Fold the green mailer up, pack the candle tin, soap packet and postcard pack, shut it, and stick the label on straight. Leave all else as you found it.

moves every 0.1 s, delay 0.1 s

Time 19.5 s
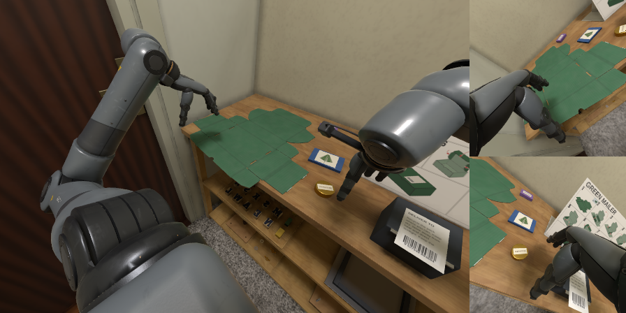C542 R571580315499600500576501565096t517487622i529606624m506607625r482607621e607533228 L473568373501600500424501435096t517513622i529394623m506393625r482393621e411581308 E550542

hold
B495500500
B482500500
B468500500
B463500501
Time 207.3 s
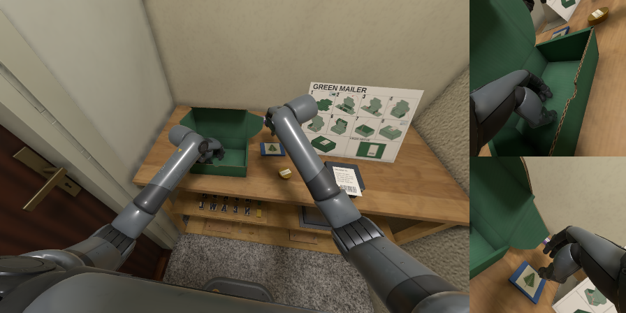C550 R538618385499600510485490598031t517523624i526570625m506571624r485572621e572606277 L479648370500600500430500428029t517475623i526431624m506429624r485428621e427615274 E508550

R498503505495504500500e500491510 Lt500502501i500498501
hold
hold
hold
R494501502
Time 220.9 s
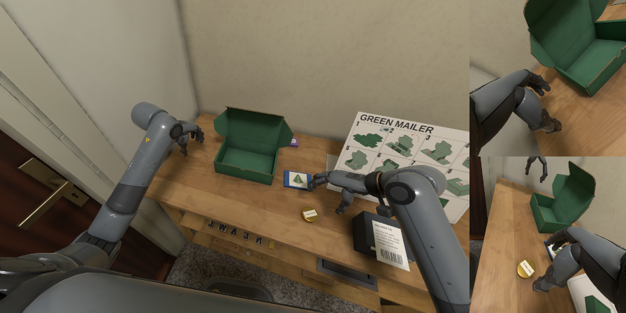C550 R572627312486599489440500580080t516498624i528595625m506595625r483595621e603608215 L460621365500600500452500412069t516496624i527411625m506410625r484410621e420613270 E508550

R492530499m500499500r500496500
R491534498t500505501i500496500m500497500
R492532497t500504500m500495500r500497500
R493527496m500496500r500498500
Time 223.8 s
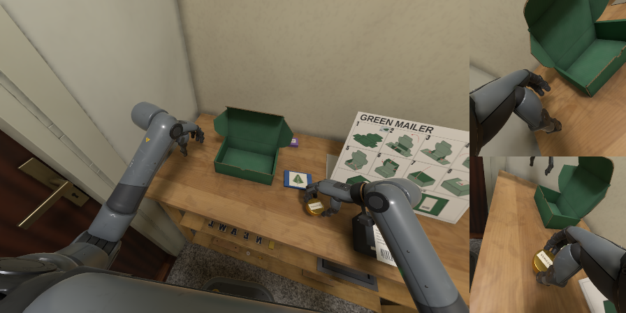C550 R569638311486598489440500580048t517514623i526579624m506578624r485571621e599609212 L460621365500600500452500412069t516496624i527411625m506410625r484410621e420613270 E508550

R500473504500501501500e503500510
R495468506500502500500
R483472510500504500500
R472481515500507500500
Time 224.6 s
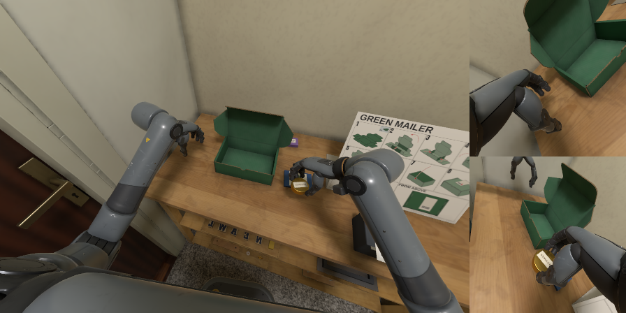C550 R552623324484598491453500588048t517514623i526579624m506578624r485571621e599612228 L460621365500600500452500412069t516496624i527411625m506410625r484410621e420613271 E508550

R469500543501510501500
R466500540500510501500
R462500535500510500500
R457501531501511500500
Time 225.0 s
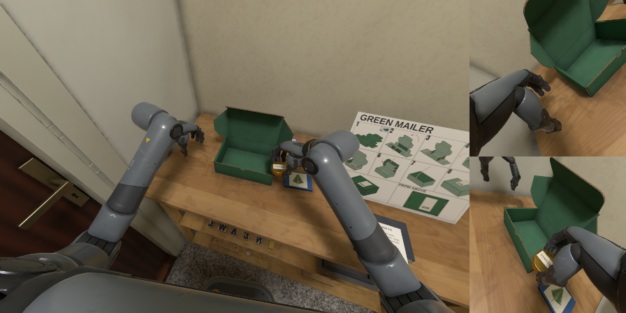C550 R538623342483598493467501594048t517514623i526579624m506578624r485571621e590614247 L460621365500600500452500412069t516496624i527411625m506410625r484410621e420613270 E508550

R454501527501511500500
R452502526501510500500
R454505526501508500500
R458510527500507501500e476492527
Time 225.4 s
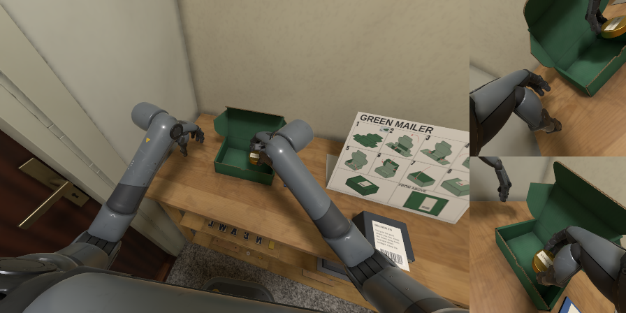C550 R519624354483598497482500598048t517514623i526579624m506578624r485571621e577614261 L460621365500600500452500412069t516496624i527411625m506410625r484410621e420613270 E508550

R468519526500505501500e487490523
R479528522e497490517
R489535514e504493509
R496538508e503499500
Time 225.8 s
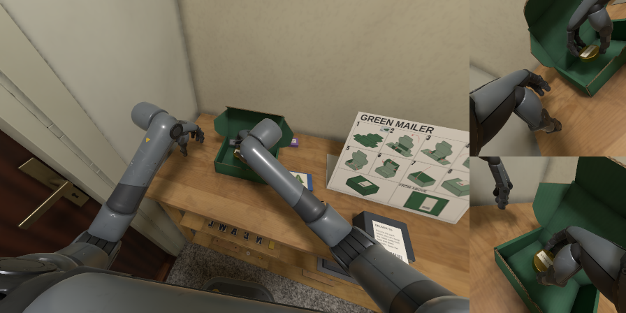C550 R506633364483598498488500599048t517514623i526579624m506578624r485571621e571610271 L460621365500600500452500412069t516496624i527411625m506410625r484410621e420613270 E508550

R500534503e500504495
R500528500e499505494
R500518500
R501510500t500510499i500494499m500496499
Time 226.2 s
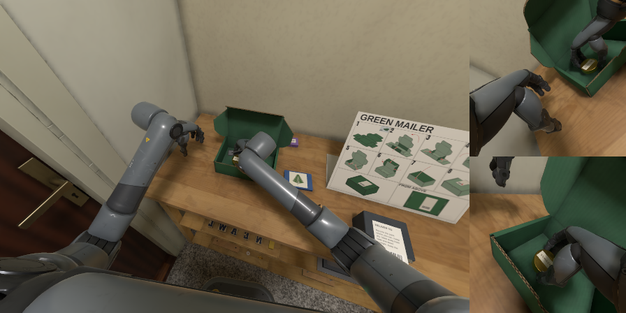C550 R506646366482598498488500599048t517514623i526579624m506578624r485571621e571610271 L460621365500600500452500412069t516496624i527411625m506410625r484410621e420613270 E508550

Rt500503500i500498500m500499500
Rt500499500i500501500m500501500r500501500
Rt500499500i500501500m500501500r500502500
R500500500t500499500i500502500m500502500r500503500
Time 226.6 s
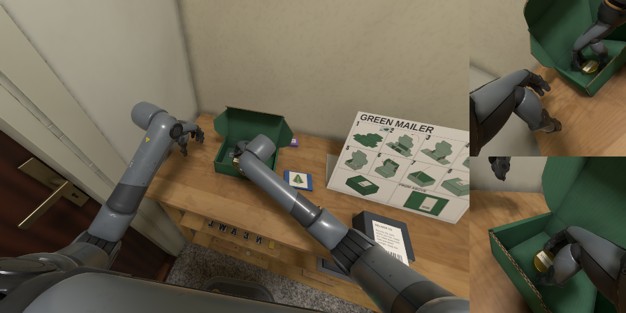C550 R506647366482598498488500599051t516512623i527580624m506579624r485572621e571610270 L460621365500600500452500412069t516496624i527411625m506410625r484410621e420613270 E508550

Rt500498500i500503500m500503500r500503500
Rt500496500i500505500m500505500r499506500
Rr499511500
hold
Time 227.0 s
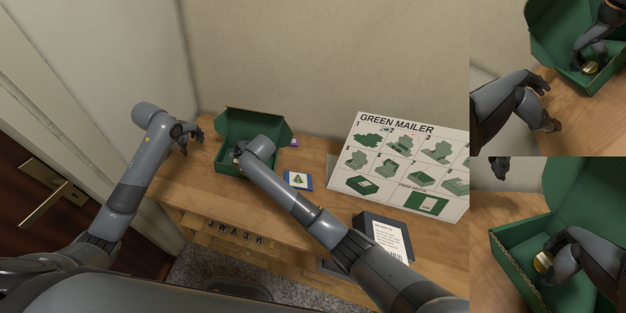C550 R506647366482598498488500599058t516509623i527584624m506583624r485577621e571610270 L460621365500600500452500412069t516496624i527411625m506410625r484410621e420613270 E508550

hold
R500499500i500501500m500502500r500503500
R500495500t501499500
R500489500i500502500m500502500r500502500
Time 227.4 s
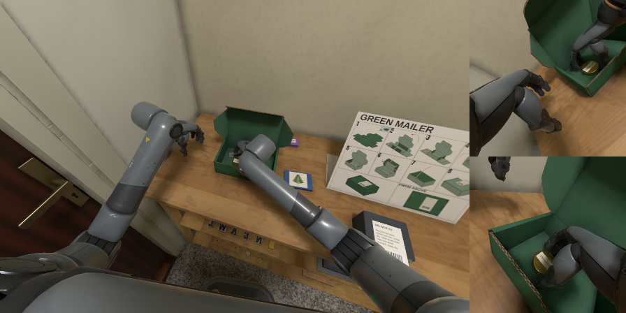C550 R506647366482598498488500599061t516508623i527585624m506585624r484586621e571610270 L460621365500600500452500412069t516496624i527411625m506410625r484410621e420613270 E508550

R500478499t500498500i500502500m500502500r500502500
R501467498500501500500t500498500i500502500
R502461494t500498500i500502500m500502500r500502500
R505461487500501499500t500498500
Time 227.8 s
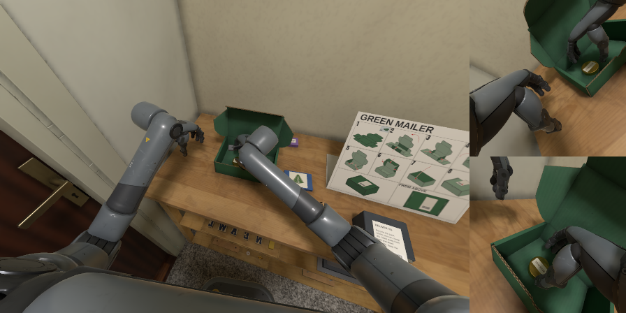C550 R506636365482598498489500599065t517506623i527587624m506588624r484588621e571609272 L460621365500600500452500412069t516496624i527411625m506410625r484410621e420613270 E508550

R512470477500501498500
R519481468500502497500i500501500m500501500
R528490466500503496500
R537495469500504495500e526504475
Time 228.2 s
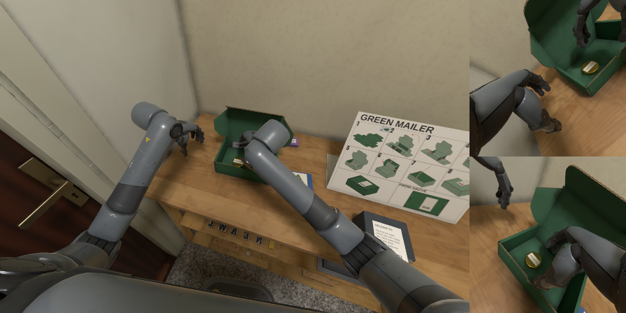C550 R512625354485599500491499600068t517505623i527589625m506589624r484589621e576610268 L460621365500600500452500412069t516496624i527411625m506410625r484410621e420613270 E508550

R544498475499504495500
R550498481499503496500t500499500r500501500
R553498484499503496500
R552497485500503495500i500501500m500501500
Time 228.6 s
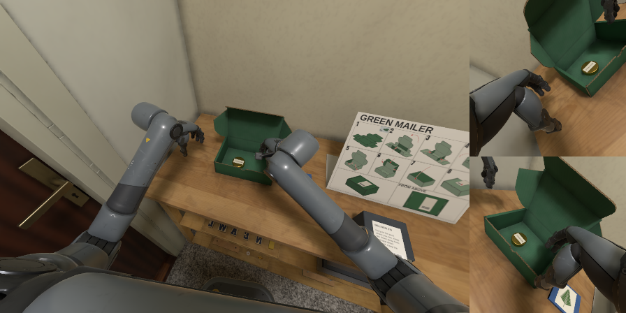C550 R532624345491600500496500600068t517504623i527589625m506589624r484589621e588612257 L460621365500600500452500412069t516496624i527411625m506410625r484410621e420613270 E508550

R552497486500503495500
R548497489500503496500t500499500r500501500
R540497501500502496500
R532498516i500501500m500501500
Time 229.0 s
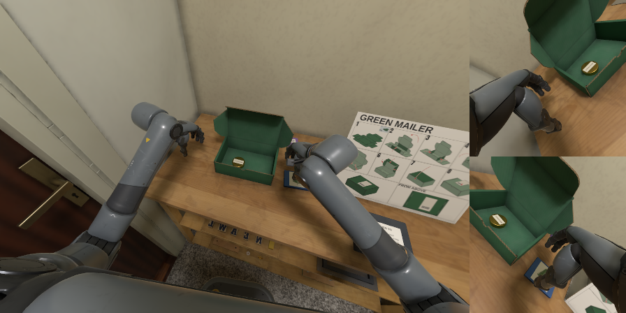C550 R553622340497600501501499600070t517504623i527590625m506590624r484590621e598610246 L460621365500600500452500412069t516496624i527411625m506410625r484410621e420613271 E508550

R522500534
R515502547499499499500t500499500i500501500m500501500r500501500
R511502553500498499500
R509501554501497500500t500499500i500501500m500501500r500501500
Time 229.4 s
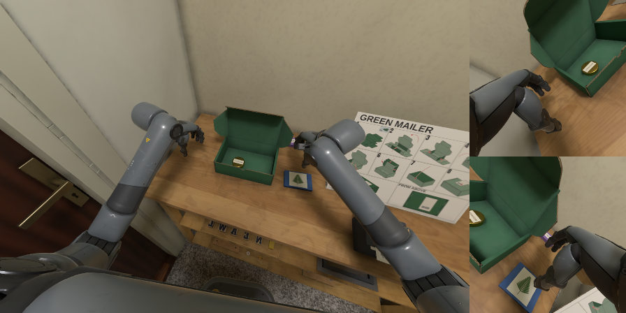C550 R562622355499600500500500600071t516503623i528590625m506591624r483591621e600606253 L460621365500600500452500412069t516496624i527411625m506410625r484410621e420613270 E508550

R508501553
R508501553501498500500t500499500i500501500m500501500r500501500
R507503553500500500500
R505504552500503500500
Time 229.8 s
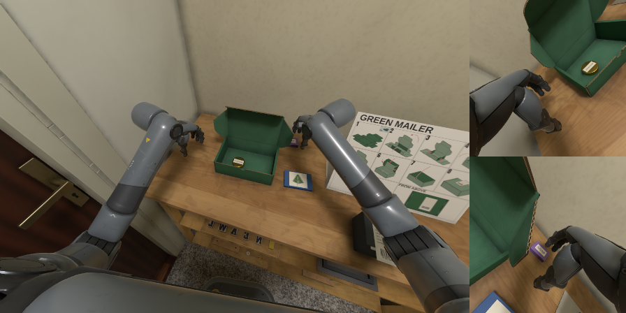C550 R567623379499600500497500600073t516502623i528591625m506592624r483592621e595599270 L460621365500600500452500412069t516496624i527411625m506410625r484410621e420613270 E508550

R501505548501509500500
R497506541501515499500
R495506530501515499500
R495504519501512499500
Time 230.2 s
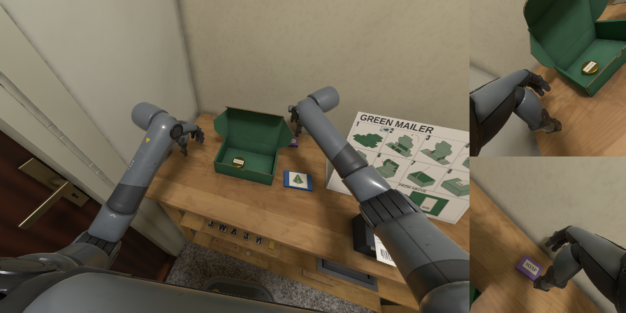C550 R567625398499600499512501599073t516502623i528592625m506592624r483592621e584591285 L460621365500600500452500412069t516496624i527411625m506410625r484410621e420613270 E508550

R497502509
R499500503501502500500
hold
hold
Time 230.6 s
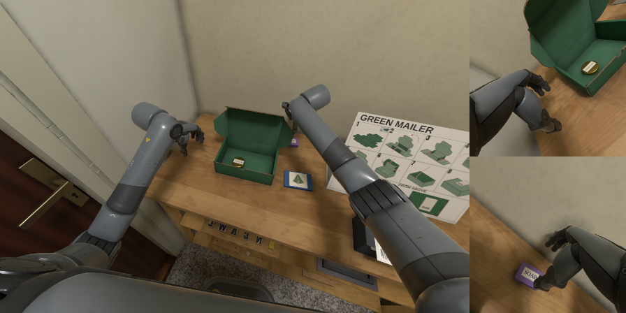C550 R567626402499600500520500598073t516502623i528592625m506592624r483592621e579588290 L460621365500600500452500412069t516496624i527411625m506410625r484410621e420613270 E508550

R503500498501500503500t500499500m500501500 L500500500
R508500496501499505500i500501500r500501500
R513500495502498507500
R514500495502498509500
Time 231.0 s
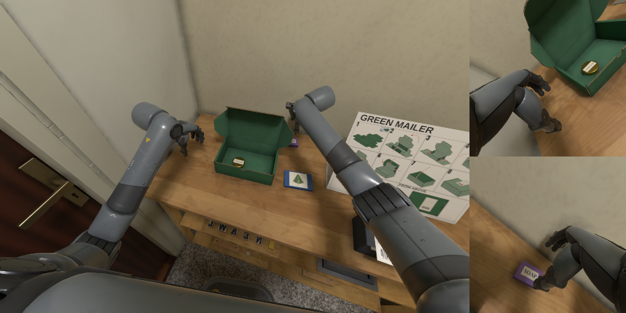C550 R568626401495600501519500598075t516501623i528592625m506593624r483592621e581589288 L460621365500600500452500412069t516496624i527411625m506410625r484410621e420613270 E508550

R513501494501499508500
R509500496501499507500
R505500498501499504500
hold
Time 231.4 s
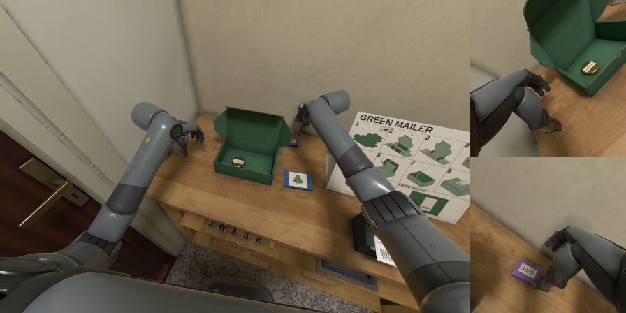C550 R573626399483599503517500598075t516501623i528592625m506593624r483593621e585591285 L460621365500600500452500412069t516496624i527411625m506410625r484410621e420613270 E508550

hold
hold
R499506500
R498513500t501501500i500499500r500498500
R496524500t501505500i500497500m500498500
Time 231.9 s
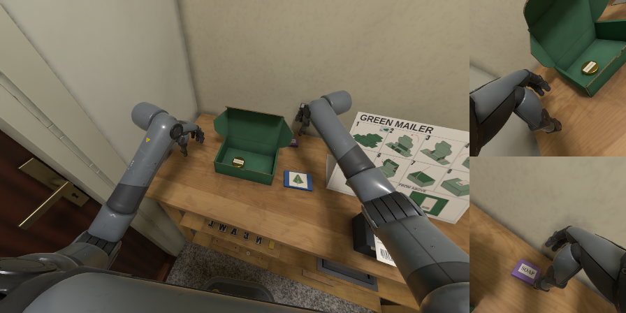C550 R573627399483598503517500599075t516501623i528592625m506593624r483593621e585592284 L460621365500600500452500412069t516496624i527411625m506410625r484410621e420613270 E508550

R494531500t500503500r500497500
R493534500t500503500r500497500e494505499
R493532501t500507500i500495500m500497500r500496500
R494526501t500501500i500499500m500500501
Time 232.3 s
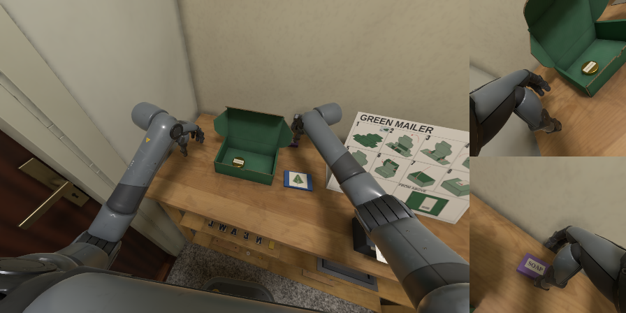C550 R570639399483598503517500599069t517504623i527590625m506591624r484590621e582594284 L460621365500600500452500412069t516496624i527411625m506410625r484410621e420613270 E508550

R494519500t500504500i500497500m500498500
R495512500t500499500i500499500m500497500
R497508500
Rm500498500
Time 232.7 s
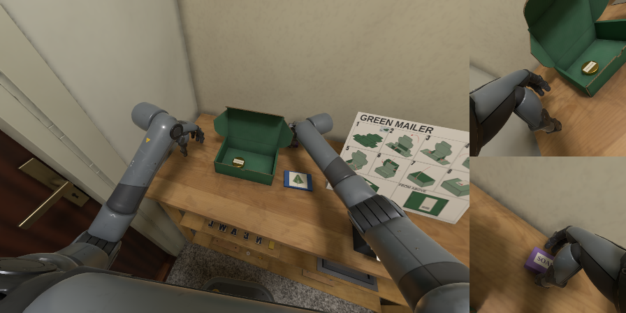C550 R568648399483598503517500599063t517508624i527586625m506588625r484587621e579595284 L460621365500600500452500412069t516496624i527411625m506410625r484410621e420613270 E508550

R500501500
Rt500503500i500497500m500497500r500497500
Rt500509500i499491500m500492500r501491500
Rt500501500i500499500m500499500r501494500
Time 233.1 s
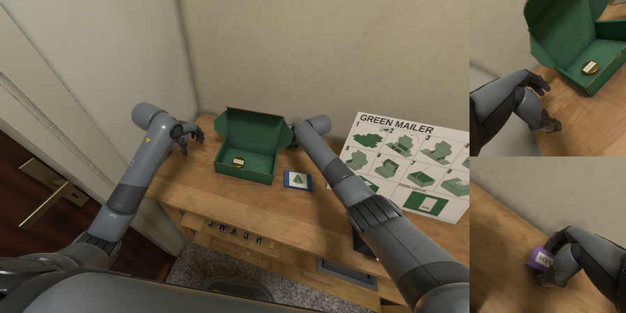C550 R568649399483598503517500599059t517509624i527584625m506585625r484585621e579595284 L460621365500600500452500412069t516496624i527411625m506410625r484410621e420613270 E508550

Rt500505500i500497500m500499500r501494500
Rt500510499i500495499m500498499r500496500
Rt501514498i499492499m500495499
hold
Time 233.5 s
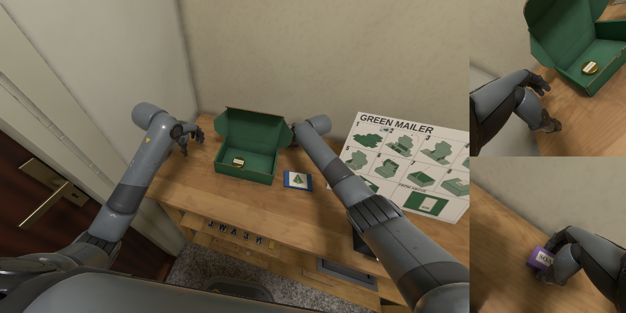C550 R568649399483598503517500599048t517516623i526579624m506581624r485578621e579595284 L460621365500600500452500412069t516496624i527411625m506410625r484410621e420613270 E508550

Rt501512499i499492500m500496500
R500498500m500496500
R503490500
R506481499
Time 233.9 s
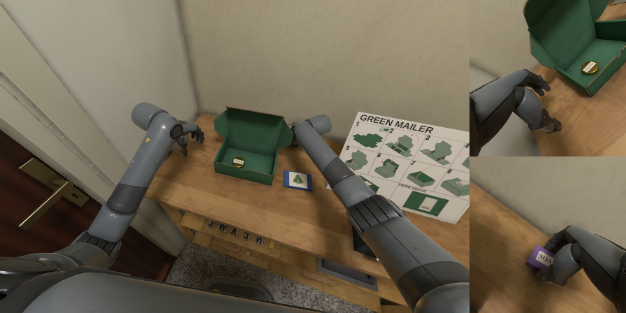C550 R568649399483598503517500599046t517516624i526578625m506579624r485578621e579595284 L460621365500600500452500412069t516496624i527411625m506410625r484410621e420613270 E508550

R507476498
R507477498
R504486499
R502495500
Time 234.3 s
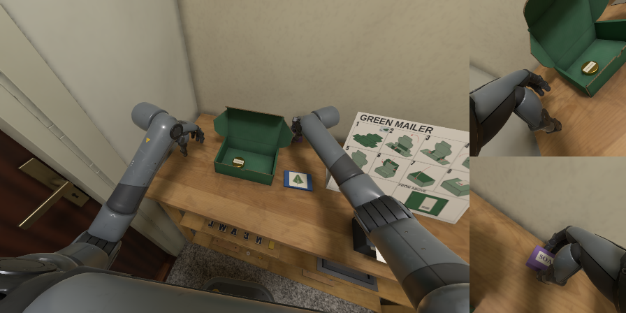C550 R571639399483598503517500599046t517516624i526578625m506579624r485578621e582594284 L460621365500600500452500412069t516496624i527411625m506410625r484410621e420613270 E508550

hold
hold
R501491500
R503482499
R504471495
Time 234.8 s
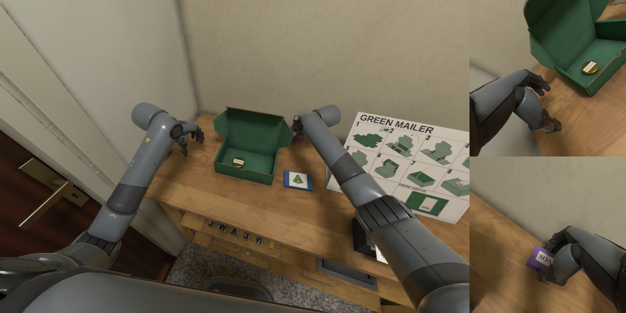C550 R571638399483598503517500599046t517516624i526578625m506579624r485578621e583594283 L460621365500600500452500412069t516496624i527411625m506410625r484410621e420613270 E508550

R503467488499499499500
R500471476499498498500
R495482463499498497500
R492491453499497496500
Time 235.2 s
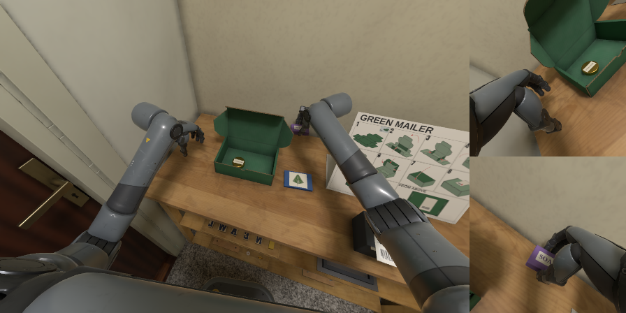C550 R572626393484599503516500599046t517516624i526578625m506579624r485578621e588594280 L460621365500600500452500412069t516496624i527411625m506410625r484410621e420613270 E508550

R490495448499496496500e520518463
R488498446499496496500
R488499445499496496500
R488499446499497497500
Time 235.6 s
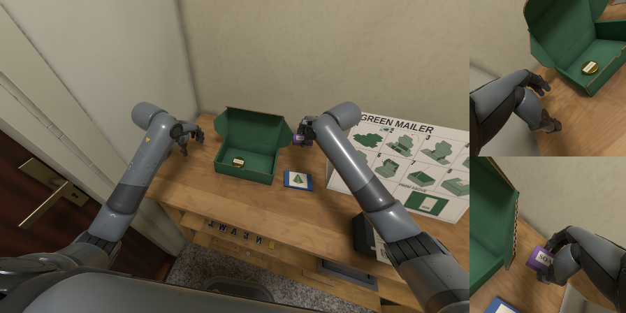C550 R568623372491600502511499599046t517516624i526578625m506579624r485578621e596602265 L460621365500600500452500412069t516496624i527411625m506410625r484410621e420613270 E508550

R487500447499498498500
R483502452
R477503460499500502500
R467503476499501504500
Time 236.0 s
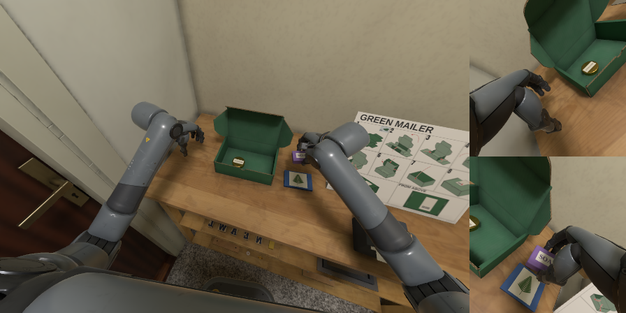C550 R562622350494600502508499600046t517516624i526578625m506579624r485578621e600608249 L460621365500600500452500412069t516496624i527411625m506410625r484410621e420613271 E508550

R457503491499502504500
R453502507499502504500
R453503519500502505500
R456505528500502505500e475500532
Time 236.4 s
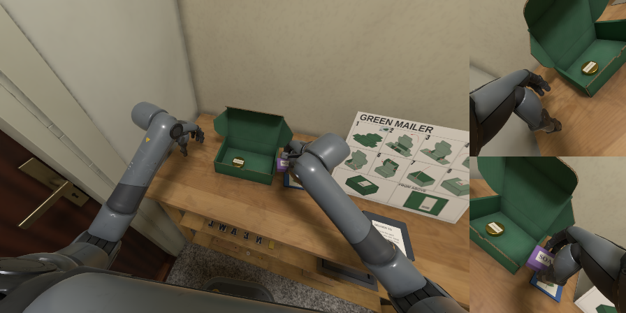C550 R545623344488599501510500599046t517516624i526578625m506579624r485578621e593612250 L460621365500600500452500412069t516496624i527411625m506410625r484410621e420613271 E508550

R461510533500501504500
R469518531
R477527525
R486534516
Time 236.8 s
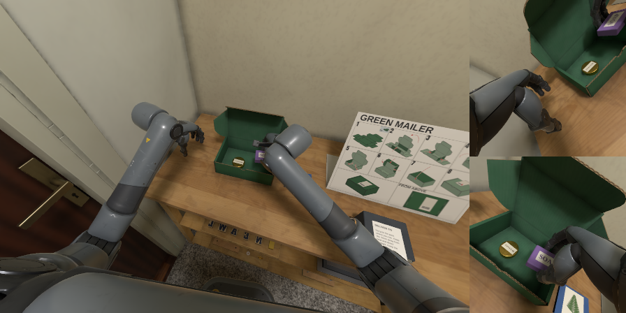C550 R528628357484599501512501599046t517516624i526578625m506579624r485578621e582612262 L460621365500600500452500412069t516496624i527411625m506410625r484410621e420613270 E508550

R495538509t500513498
R500535503
R501528500
R500518500
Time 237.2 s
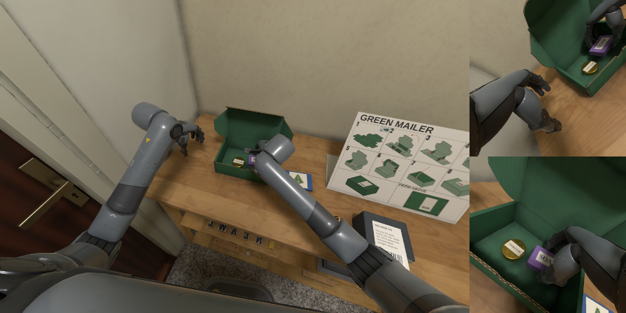C550 R525643362483599501512501599046t517516624i526578625m506579624r485578621e578613262 L460621365500600500452500412069t516496624i527411625m506410625r484410621e420613270 E508550

R500510500t501509499i500494499m500498500
Rt500503500i500498500m500499500r500499500
Rt500499500i500501500m500501500r500501500
Rt500499500i500502500r500502500
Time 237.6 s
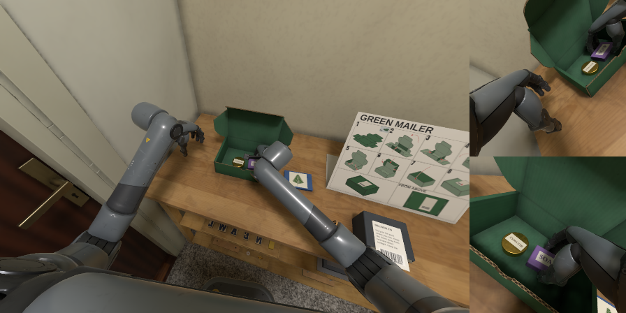C550 R525648362483599502513501599046t516516624i526578625m506579624r485578621e578614261 L460621365500600500452500412069t516496624i527411625m506410625r484410621e420613270 E508550

Rt500499500i500502500m500502500r500502500
Rt500498500i500502500m500503500r500503500
Rt500497500i500503500m500504500r500503500
Rt500496500m500502500
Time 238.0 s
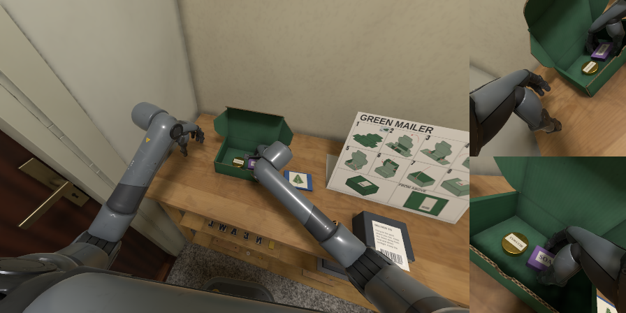C550 R525648362483599502513500599052t516513624i527581625m506582624r484581621e578614261 L460621365500600500452500412069t516496624i527411625m506410625r484410621e420613270 E508550

Rt500498500i500501500
hold
Rt501499500i500501500m500501500r500501500
R500496500
R500490500t500497500i500502500m500502500r500503500
R500479500t500498500
